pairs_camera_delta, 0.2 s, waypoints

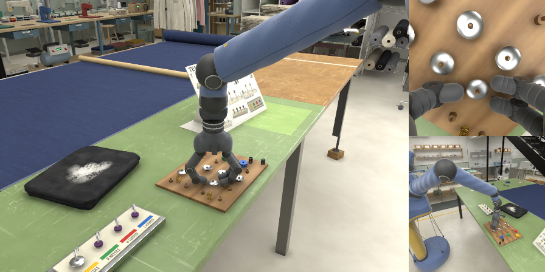R 26 141 1000, 1 90 43, 100 -3 5, 33, tips 0 -28 159, 15 27 160, -15 28 160. Base. Camera 1422, 0 -90 -43

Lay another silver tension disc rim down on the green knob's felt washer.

position x=+0 y=+0 z=+0 rotation rx=+0.0 ry=+0.0 rz=+0.1 grip=-4 thumb thumb_x=+0 thumb_y=+4 thumb_z=+0 index index_x=+0 index_y=-4 index_z=+0 middle middle_x=+0 middle_y=-4 middle_z=+0 | base forward=+0 left=+0 turn_left=+0.0
